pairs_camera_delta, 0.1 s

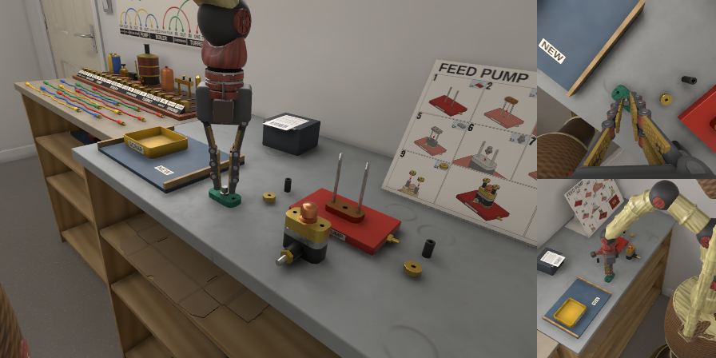R -84 1 636, -6 89 45, 100 2 8, 15. Camera 1194, 6 -89 -45

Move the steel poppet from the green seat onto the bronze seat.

position x=-1 y=+6 z=+2 grip=-15
